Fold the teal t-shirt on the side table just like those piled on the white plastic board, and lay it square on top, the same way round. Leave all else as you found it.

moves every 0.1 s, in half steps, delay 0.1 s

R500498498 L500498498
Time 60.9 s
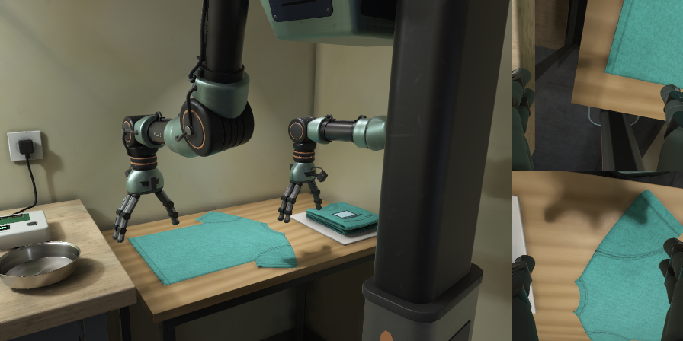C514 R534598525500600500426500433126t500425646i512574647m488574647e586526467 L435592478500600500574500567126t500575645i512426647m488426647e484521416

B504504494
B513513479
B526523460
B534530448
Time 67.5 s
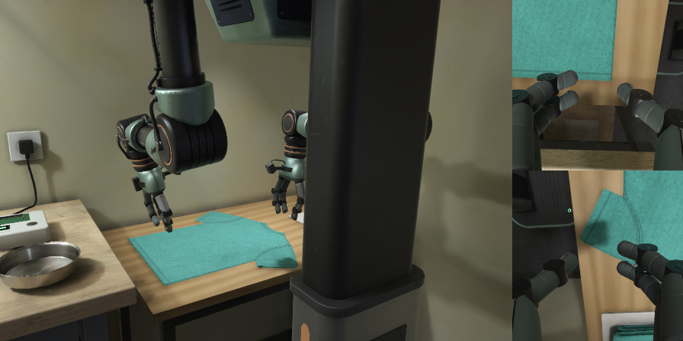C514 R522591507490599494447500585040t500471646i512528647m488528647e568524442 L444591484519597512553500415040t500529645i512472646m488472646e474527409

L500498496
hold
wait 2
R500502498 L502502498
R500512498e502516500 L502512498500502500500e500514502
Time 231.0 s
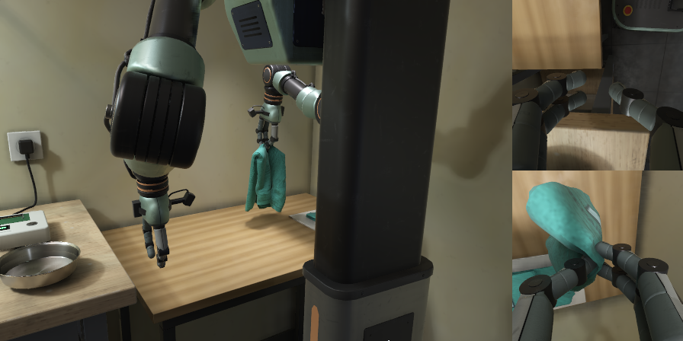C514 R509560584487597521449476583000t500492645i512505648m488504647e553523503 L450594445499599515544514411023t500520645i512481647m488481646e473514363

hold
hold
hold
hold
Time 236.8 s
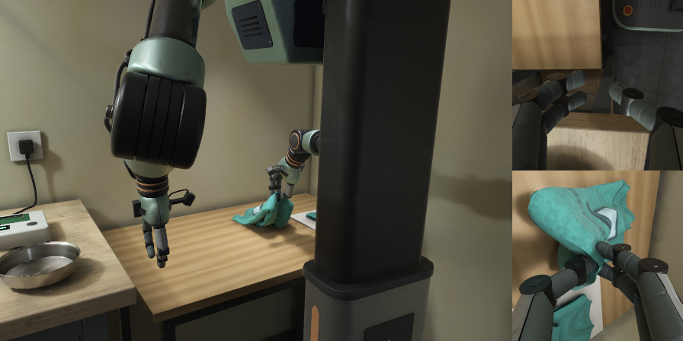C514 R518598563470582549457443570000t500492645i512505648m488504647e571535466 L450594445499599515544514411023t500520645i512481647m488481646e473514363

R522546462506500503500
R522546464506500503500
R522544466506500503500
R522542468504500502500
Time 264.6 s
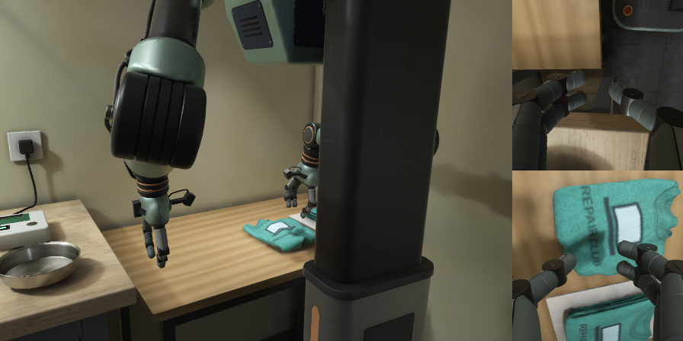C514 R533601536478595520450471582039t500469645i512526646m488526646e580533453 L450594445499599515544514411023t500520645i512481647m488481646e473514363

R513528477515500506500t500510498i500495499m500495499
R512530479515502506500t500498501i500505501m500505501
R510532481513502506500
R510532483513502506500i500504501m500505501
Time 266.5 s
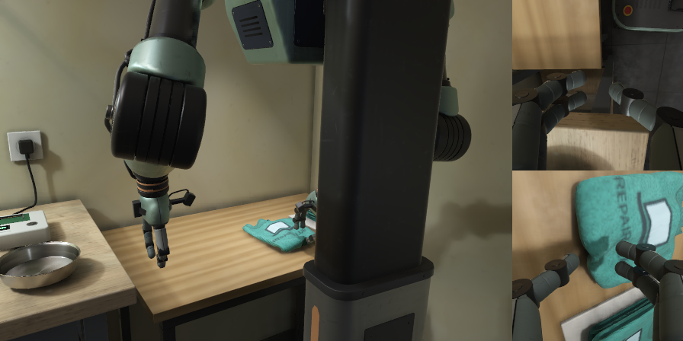C514 R537615529471587541455450574036t500473645i512526647m488526646e586530441 L450594445499599515544514411023t500520645i512481647m488481646e473514363

R500488502498498500500t500502500i500498500m500499500 L502496516500500498500t500503500i500497500m500497500
R498476502494498501500t500511497i500492498m500493498 L504494533500500496500
R496468504490498501500t500503499i500498499m500498500 L505490545501500494500i500498500
R493466505490498501500t500511497i500491498m500492498 L506490551501500492500
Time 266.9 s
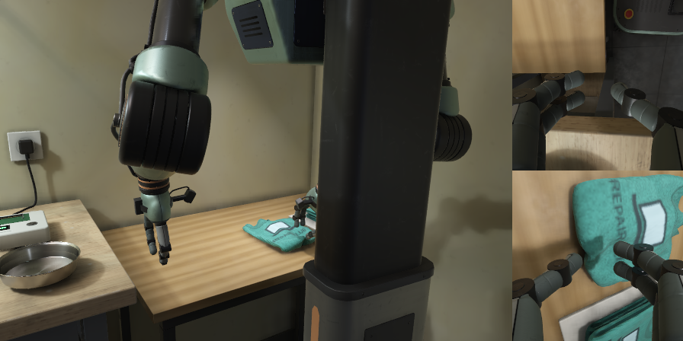C514 R537611529471588537454453575026t500479644i512522646m488522645e586530442 L450593450501599515544513411028t500523645i512478647m488479646e475518368

R493464507490498499500t500498501i500500501m500500501 L506490557501500492500
R491460507488498499500t500503500i500498500m500498500 L507488561501500492500
R489458509486496500500t500495502i500503501m500502501 L507486565503500490500
R487456511486496500500 L508486569503500490500
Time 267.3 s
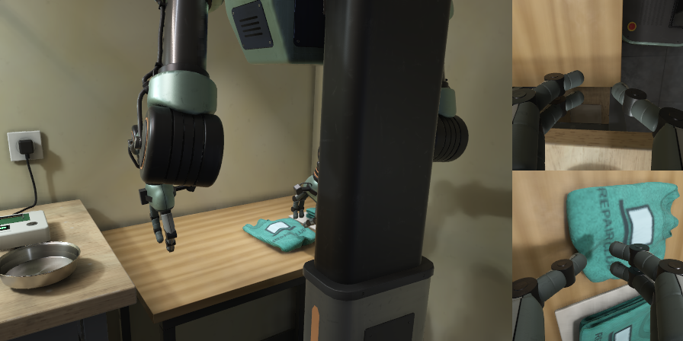C514 R535605530471591531453458578022t500481644i512520646m488520646e585530443 L452591460506598516545512411028t500523645i512478647m488478646e476524376

R485458512486498500500 L508488571501500490500
R478460514488500503500m500501501 L508486573501500490500
R474460517486500502500 L507484577501500488500
R472464519486500502500 L507486577501500488500
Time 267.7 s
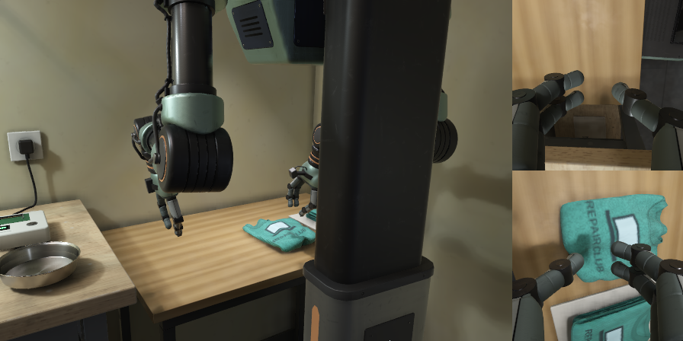C514 R531596533469593521452466581027t500477645i512522646m488522646e583532448 L453589476513598518545510411028t500523645i512478647m488478646e478531391

R469464523486500502500 L509486580503500488500
R465468522486498502500 L509484580503500488500
R463468524486498502500 L509484580503500488500
R461470526486500502500 L509484580501500488500
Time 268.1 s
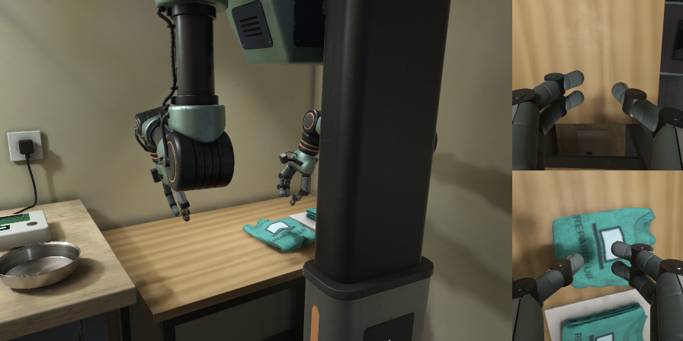C514 R523589538468594510452474584028t500477645i512522646m488522647e576535460 L455586495523595519546507412028t500523645i512478647m488478646e477535412

R459474528486500502500 L509484578501500490500
R454476529488500503500 L507484577503498490500
R455478527488500503500 L510486576503498488500
R455478527488500503500 L508486573503500488500
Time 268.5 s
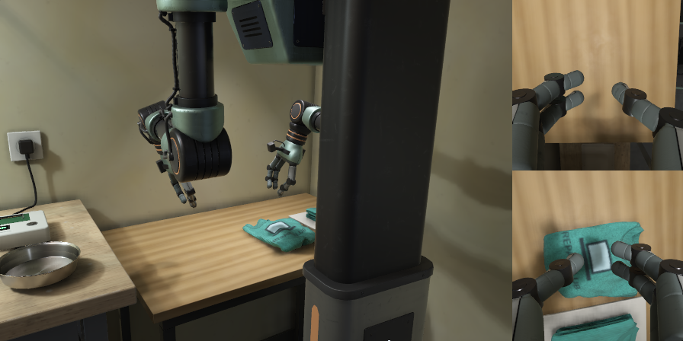C514 R514584544467594501452482586028t500477645i512522646m488522647e568535471 L456583511530593521547504412028t500523645i512478647m488478646e475535428

R456480529488500503500 L508484571503500490500
R456482529488500503500 L508486567503500490500
R459484528488500503500 L507486563501500490500
R461486524490500503500 L507488559501500492500
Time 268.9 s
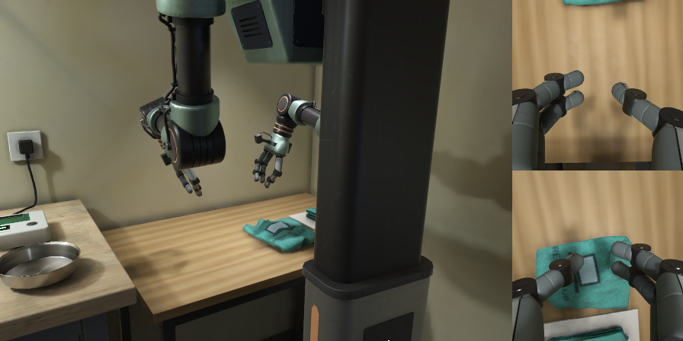C514 R504581550465593492452489587028t500477645i512522646m488522647e561532483 L458580526537590522547502412028t500523645i512478647m488478646e471532441

R463486522490500501500 L508488555503500492500
R465486520492500501500 L506488551503500492500
R468488518492500503500 L505488545503500494500
R474492515494500501500 L504490537502500496500
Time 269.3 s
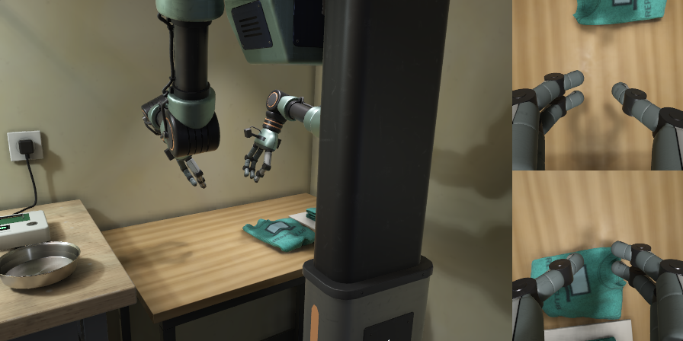C514 R497578554464592486452495588028t500477645i512522646m488522647e556529492 L459578537542588522547500412028t500523645i512478647m488478646e468528451

R485494510 L504494521
R496496502 L501496506500498498500
R502496496500500502500
R502496496
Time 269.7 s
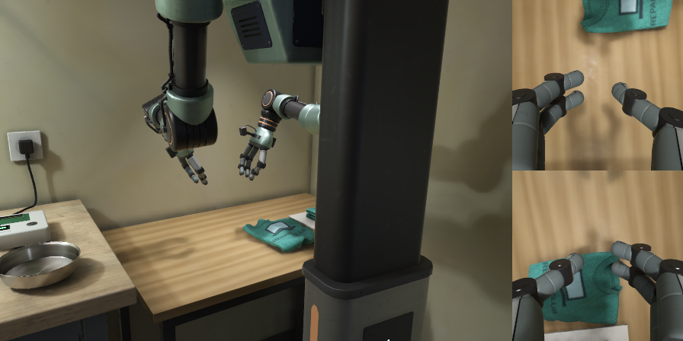C514 R495578555464592485452496588028t500477645i512522646m488522647e555527494 L459578540543587523548500412028t500523645i512478647m488478646e467527453

hold
hold
hold
hold
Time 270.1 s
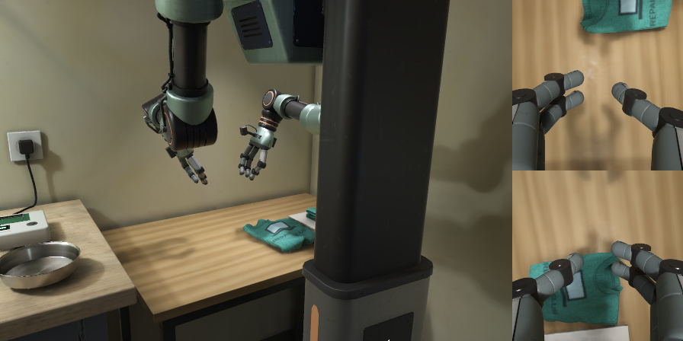C514 R495578556464592484452496588028t500477645i512522646m488522647e555527495 L459578540543587523548500412028t500523645i512478647m488478646e467527453

L500500498
hold
hold
hold
B500499500
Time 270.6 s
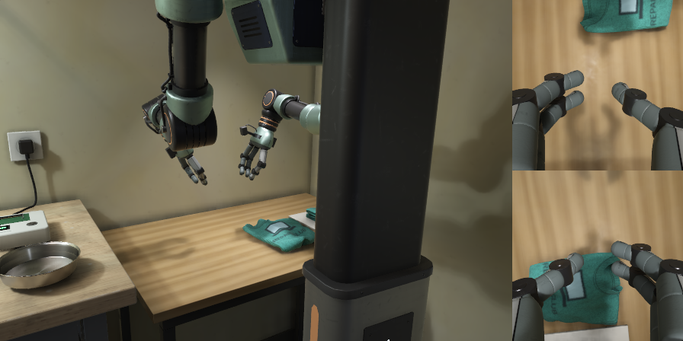C514 R495578555464592484452496588028t500477645i512522646m488522647e555527495 L459578540543587523548500412028t500523645i512478647m488478646e467527453

B501492501
B504479504
B507464507
B510451509
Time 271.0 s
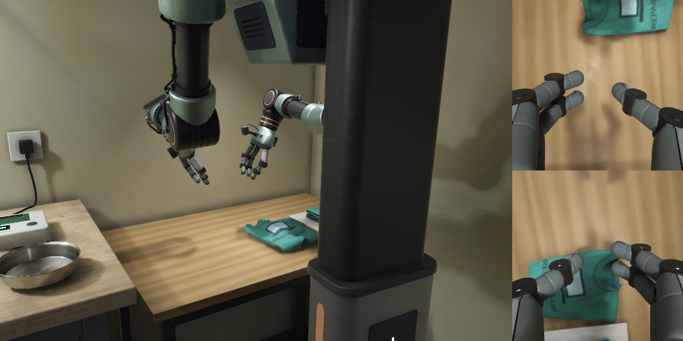C514 R497577557465592485452496587028t500477645i512522646m488522647e557527497 L461578541543587524548500413028t500523645i512478647m488478646e469527455

B512442509
B512439510
B511441510
B510447510
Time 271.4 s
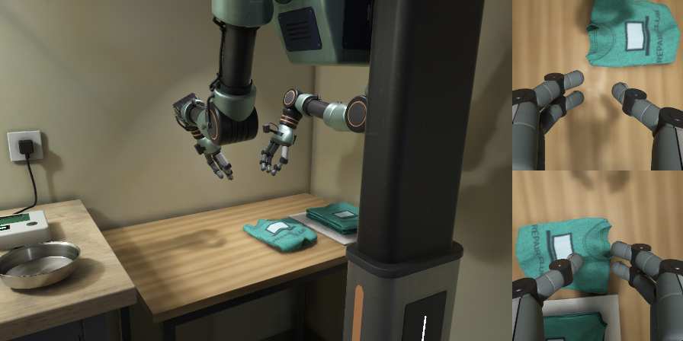C514 R516578575464592483449496586028t500477645i512522646m488522647e578527515 L481578558542588524551500414028t500523645i512478647m488478646e491527471

B509458507
B506472505
B503487502
L495498493
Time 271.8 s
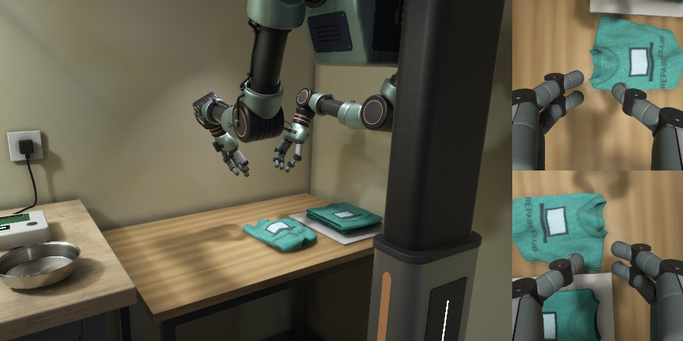C514 R525578582464592482448496585028t500477645i512522646m488522647e587527524 L490578565541588525553500415028t500523645i512478647m488478646e501527478

hold
hold
hold
hold
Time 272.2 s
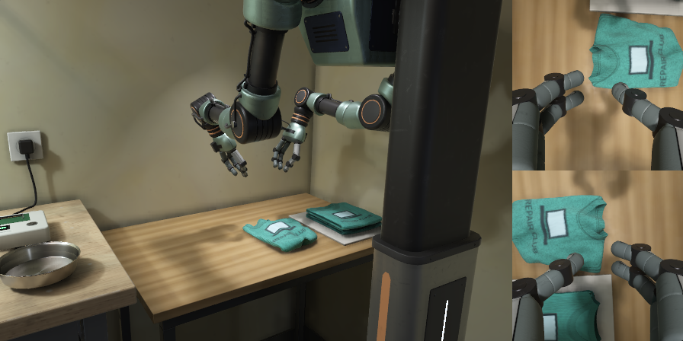C514 R523578581465592483448496585028t500477645i512522646m488522647e586527524 L488578563542587526552500415028t500523645i512478647m488478646e501527478

hold
hold
hold
hold
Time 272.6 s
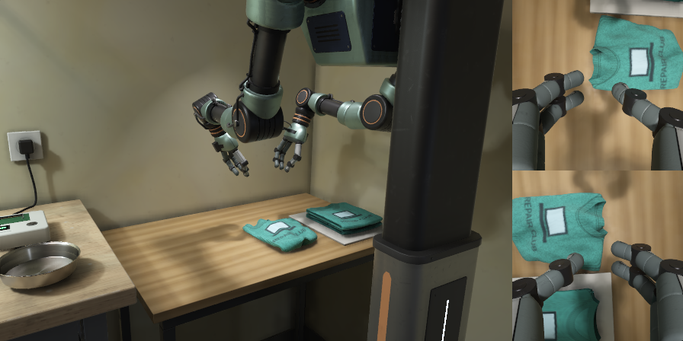C514 R524578582465592482448496585028t500477645i512522646m488522647e587527524 L489578564541587525552500415028t500523645i512478647m488478646e501527478

hold
R502500498 L502500498
R502510500e500510504 L502510500e498510504
R502526500e500526504 L502524500e498526504
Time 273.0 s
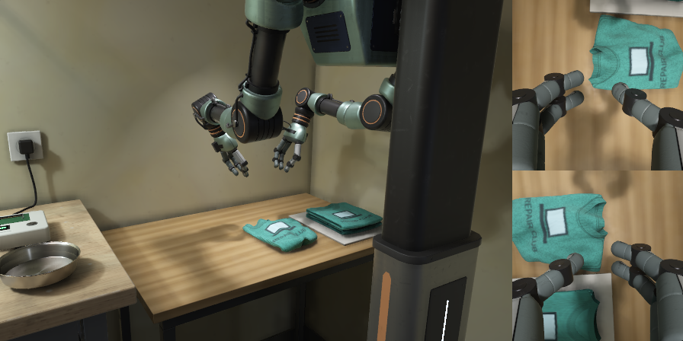C514 R524578581465592483448496585028t500477645i512522646m488522647e587527524 L489578564542587525552500415028t500523645i512478647m488478646e501527478

R500540498e500540504 L500540498e498540502
R500550498e500544502 L500550498e498544502
R500552498e500544502 L500554498e498544502
R502546498e500542504 L500546498e498542502
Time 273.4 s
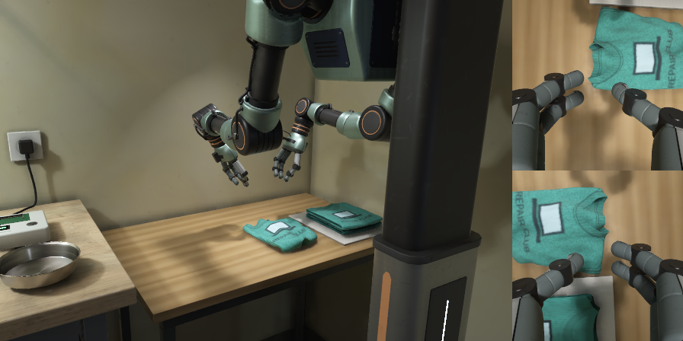C514 R523589582465592482448496585028t500477645i512522646m488522647e587537524 L489589564542587525552500415028t500523645i512478647m488478646e501536478

R502540498e500542504 L500540498e498542502
R502542498e500542502 L502540498e498542502
R500540498e500542502 L502540498e498542502
R500540498e500542504 L500540498e498542502
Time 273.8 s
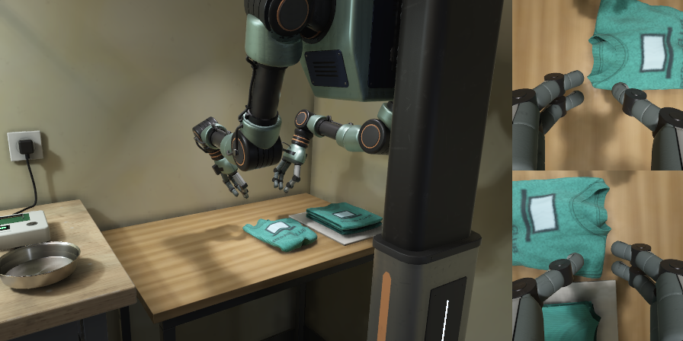C514 R524598581465592482448496585028t500477645i512522646m488522647e587546524 L489598564542587525552500415028t500523645i512478647m488478646e501545478

R500540498e498542504 L500542498e498542502
R500540498e500542504 L500540498e498542502
R500536498e500542502 L502536498e500542502
R502528498e498542502 L502528498e500542504
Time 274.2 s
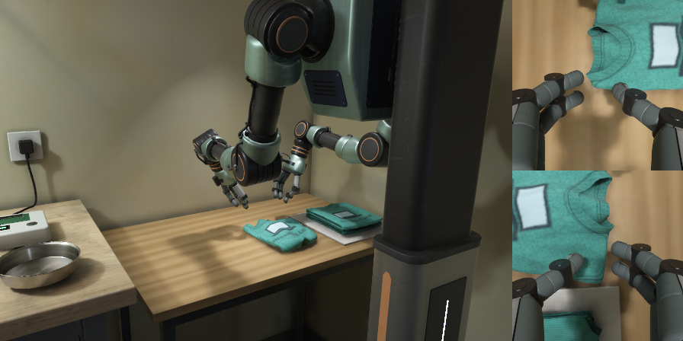C514 R523607581465592483448496585028t500477645i512522646m488522647e587555524 L488607564542587525552500415028t500523645i512478647m488478646e501554478

R502514498e498526504 L502514498e500526504
hold
hold
hold
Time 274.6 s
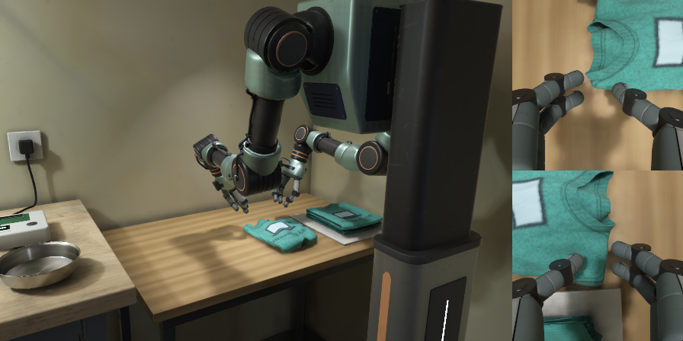C514 R524608582465592483448496585028t500477645i512522646m488522647e586558524 L489609564542587525552500415028t500523645i512478647m488478646e501558478

hold
R500506500 L502506500
R500512500 L504512500
R502518498 L506516503
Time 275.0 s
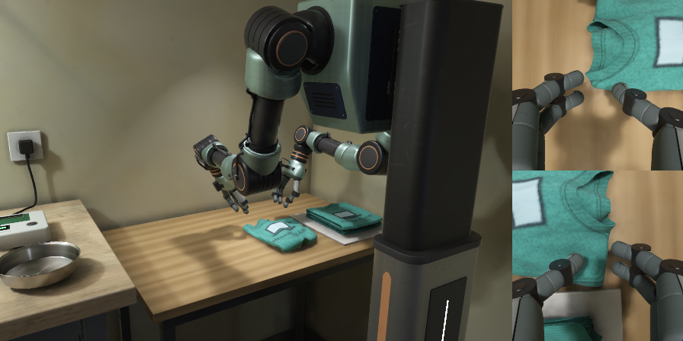C514 R523610582465592483448496585028t500477645i512522646m488522647e587558524 L489610564542587525552500415028t500523645i512478647m488478646e501558478

R502520498502500500500 L508518503502500502500
R502522498 L508522503
R502526500 L510524503502500502500
R502526500 L507524505
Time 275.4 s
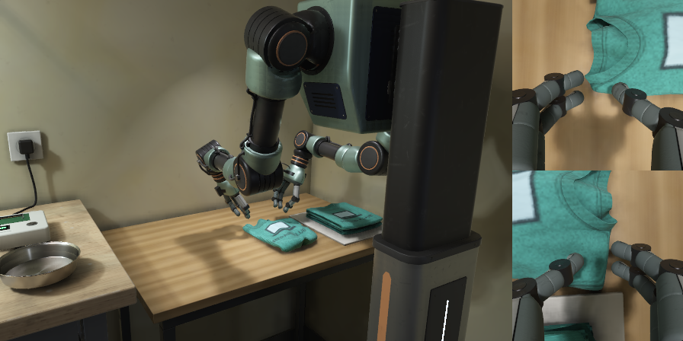C514 R524615582465592483448496585028t500477645i512522646m488522647e587559524 L490615565541588526552501415028t500523645i512478647m488478646e502558479

R500526500502500498500 L509526505502500502500
R500526500 L508526503
R500524498 L508524503502500502500
R502524500 L508522503
